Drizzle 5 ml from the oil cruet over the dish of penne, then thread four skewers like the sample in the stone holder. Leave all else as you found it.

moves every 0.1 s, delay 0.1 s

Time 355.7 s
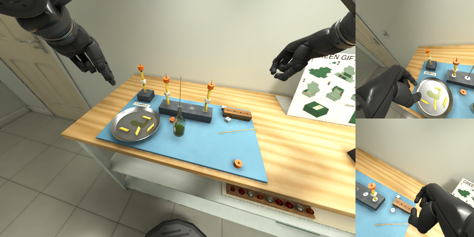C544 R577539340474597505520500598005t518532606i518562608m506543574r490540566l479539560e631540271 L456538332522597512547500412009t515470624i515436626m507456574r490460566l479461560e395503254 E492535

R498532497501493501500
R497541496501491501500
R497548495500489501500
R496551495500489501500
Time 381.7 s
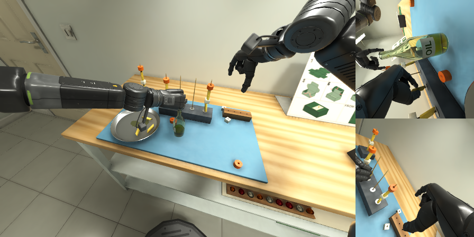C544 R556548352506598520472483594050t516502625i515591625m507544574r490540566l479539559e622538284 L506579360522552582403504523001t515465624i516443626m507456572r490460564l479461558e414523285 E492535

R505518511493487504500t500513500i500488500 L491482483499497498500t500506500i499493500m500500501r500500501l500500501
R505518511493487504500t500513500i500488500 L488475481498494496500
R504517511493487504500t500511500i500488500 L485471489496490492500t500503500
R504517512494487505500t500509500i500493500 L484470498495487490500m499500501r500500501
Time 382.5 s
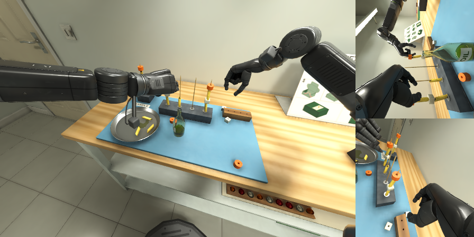C544 R560564362490600498440496580017t515524624i515569625m507544574r490540566l479539559e622546285 L495560355511558581403525495010t515471625i515436626m506456574r490460566l478461559e404515274 E492535

R504517511494487504500t500505499i500495499m499500500r500501500l501500500e488506515 L480476499493485489500
R504517511493487504500t501512497i501490497m500500498r500501498l500500498e485507517 L479478497493485489500
R504519512493487504500t499493502i498508502m500500501r500500501l500500501e482507519 L478481496493485488500
R505518513493487504500t499493502 L477482495493485489500
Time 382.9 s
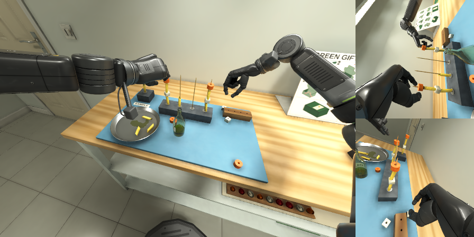C544 R562572367486598486426499567002t516534622i516559623m506544573r490541565l479539558e618548290 L486550354503565576412538471010t515471625i515436626m506456574r490460566l478461559e400510268 E492535

R505518513493487504500 L476484493492485489500
R504518512494487504500 L475485492491485489500
R504517511494488503500 L474486491491485489500
R503515509495489503500 L473486490491485490500
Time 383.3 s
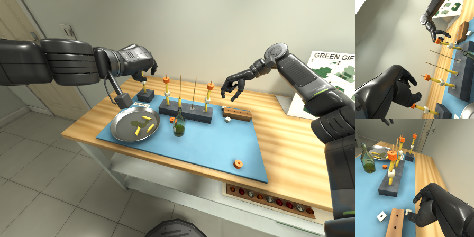C544 R565580372484595473415500552015t515526624i515568625m507544574r490540566l479539560e607551299 L477544351499573568428547449010t515471625i515436626m506456574r490460566l478461559e396509261 E492535

R502511507496492502500 L473487489491486490500
R502508504497494501500 L472488488491486490500e492493480
R501503501 L472491486490486490500e490497481
R500500499500499500500 L471494485490486491500e486506485
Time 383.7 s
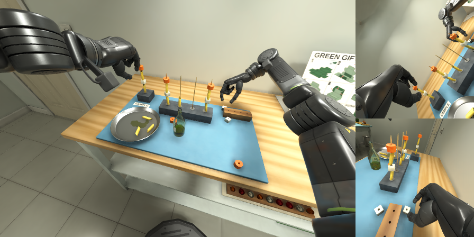C544 R566585375484593466409500542015t515525624i515568625m507544574r490540566l479539560e593550307 L465540346498582558448548430010t515471625i515436626m506456574r490460566l478461559e392506253 E492535

L470499483490485491500e485510487
L471504483489486491500e486509486
L471507482489486491500e485514488
L472510483490487493500e485516490
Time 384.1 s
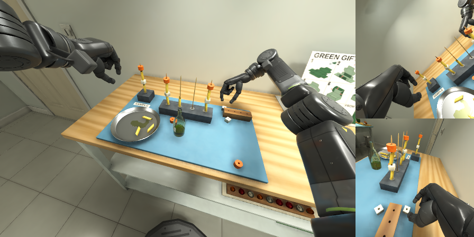C544 R566585375484593466409500542015t515525624i515568625m507544574r490540566l479539560e592550308 L453541339499590544471542414010t515471625i515436626m506456574r490460566l478461559e386509246 E492535

L477510485492489495500
L484506489494493496500
L492503493497496498500
hold
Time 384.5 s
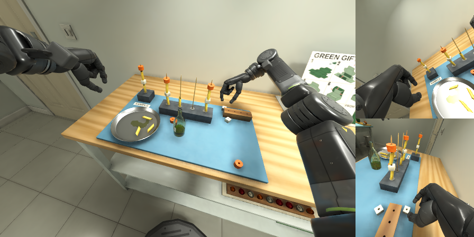C544 R566585375484593466409500542015t515525624i515568625m507544574r490540566l479539560e592550308 L445545334501594535486534407010t515471625i515436626m506456574r490460566l478461559e381514242 E492535

L500499499
hold
hold
hold
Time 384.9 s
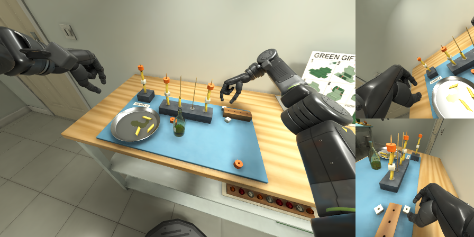C544 R566585375484593466409500542015t515525624i515568625m507544574r490540566l479539560e592550308 L445545333501594534487534407010t515471625i515436626m506456574r490460566l478461559e381515242 E492535

hold
hold
R499498498 L501499499
hold
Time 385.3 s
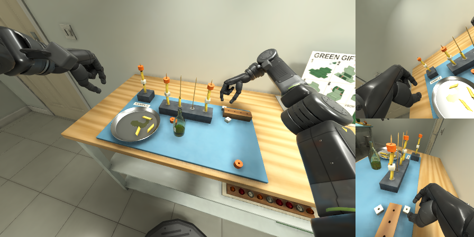C544 R566585375484593466409500542015t515525624i515568625m507544574r490540566l479539560e592550308 L445545333501594534486534407010t515471625i515436626m506456574r490460566l478461559e381515242 E492535

hold
hold
R499509495
R498519492500501500500
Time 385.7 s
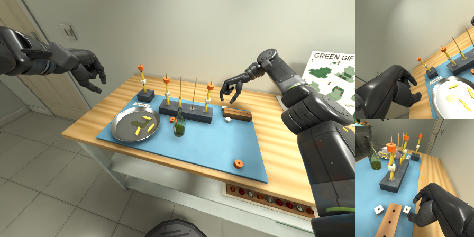C544 R566585375484593466409500542015t515525624i515568625m507544574r490540566l479539560e592550308 L445545333501594534486534407010t515471625i515436626m506456574r490460566l478461559e381514242 E492535

R498523491
R497518492
R497511494
hold
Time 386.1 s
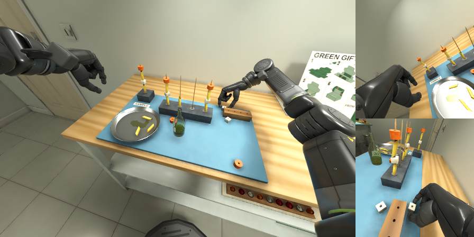C544 R564594372484593466410500543015t515525624i515568625m507544574r490540566l479539560e599557305 L445545333501594534486534407010t515471625i515436626m506456574r490460566l478461559e381514242 E492535

hold
hold
Rt500504500i500498500
Rt500506500i500496500
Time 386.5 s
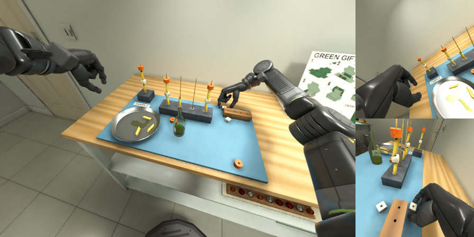C544 R564594371484593466410500543015t515525624i515568625m507544574r490540566l479539560e600558304 L445545333501594534486534407010t515471625i515436626m506456574r490460566l478461559e381514242 E492535

hold
Rt500505500i500496500
Rt500504500i500496500
Rt500501500i500499500
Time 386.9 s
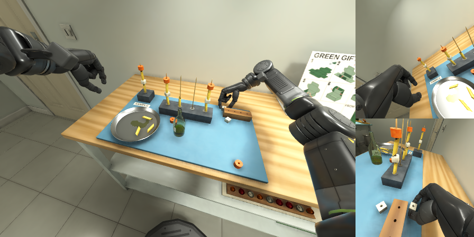C544 R564594371484593466410500543008t515531625i515564625m507544574r490540566l479539560e600558304 L445545333501594534486534407010t515471625i515436626m506456574r490460566l478461559e381514242 E492535

Rt500503499i500497499m500500499r500500498l500500499
Rm500500497r500500497l500500498
R500498499t501505499i501495499l500500497
R500493499t500505499m500500497r500500497
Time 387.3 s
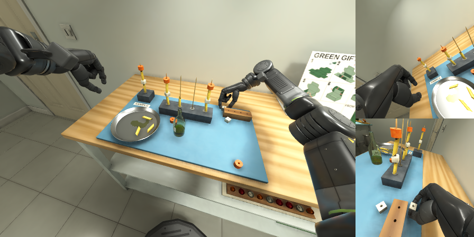C544 R564594372484593466410500543007t515532624i515563625m507544572r490540564l478539558e600557304 L445545333501594534486534407010t515471625i515436626m506456574r490460566l478461559e381514242 E492535

R500487499l501501498
R499482499
R499481498
R500487498
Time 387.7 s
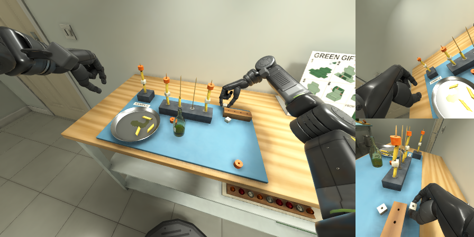C544 R564589372484593466410500543006t515532625i516563625m507544570r490540562l479540556e600556304 L445545333501594534486534407010t515471625i515436626m506456574r490460566l478461559e381514242 E492535

hold
hold
hold
R492488498
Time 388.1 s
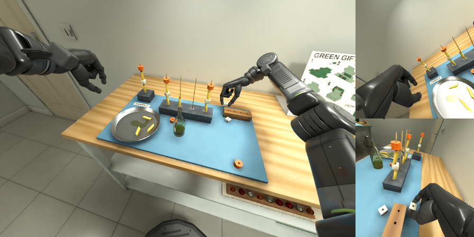C544 R565587371484593466410500543006t515532625i516563625m507544570r490540562l479540556e600554304 L445545333501594534486534407010t515471625i515436626m506456574r490460566l478461559e381514242 E492535

R485476497e497488503
R477464496500499500500e493482504
R472457495e489481506
R468452495500499501500e485478507
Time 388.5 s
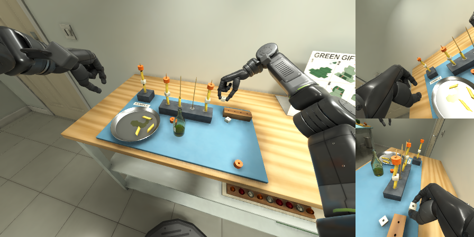C544 R558577371484593466409500542006t515532625i516563625m507544570r490540562l479540556e599550305 L445545333501594534486534407010t515471625i515436626m506456574r490460566l478461559e381514242 E492535

R468451495
R468450495
R467452495500499500500 L500499499
R462455494
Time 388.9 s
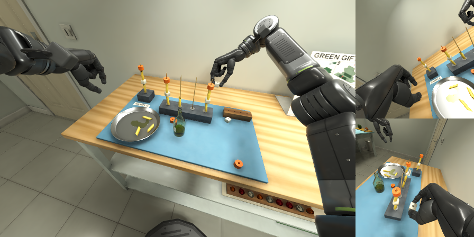C544 R545557369484592466409499541006t515532625i516563625m507544570r490540562l479540556e592541307 L445545333501594534486534407010t515471625i515436626m506456574r490460566l478461559e381514242 E492535

R458462493499499500500t501504499i500496499m500500499r500501500
R452470493499499501500
R448478492500499501500e470485505
R447486492500499501500e472490503
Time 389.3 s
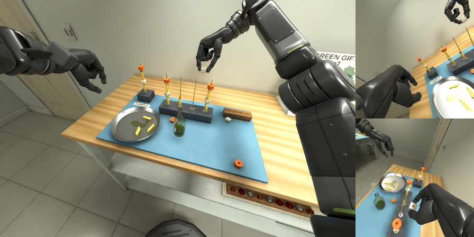C544 R526542366484592464408499540006t515532625i515563625m507544569r490541562l479540556e580532310 L445545333501594534486534407010t515471625i515436626m506456574r490460566l478461559e381514242 E492535

R451491492e472494504
R464502494500499501500e483501503
R479510496
R493510499
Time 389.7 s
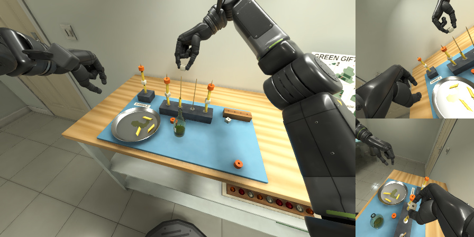C544 R508541364484592464408499538006t515532625i515563625m507544569r490541562l479540556e570529311 L445545334501594534486534407010t515471625i515436626m506456574r490460566l478461559e382514242 E492535

L502497500500500500500
R501499498 L501498499
hold
hold
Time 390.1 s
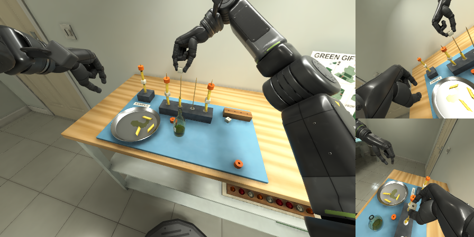C544 R507543364484592464408498538006t515532625i515563625m507544569r490541562l479540556e570531311 L445545333501594534487534407010t515471625i515436626m506456574r490460566l478461559e381514242 E492535

R502504499
R503509499499500500500
R503511499
R501512499
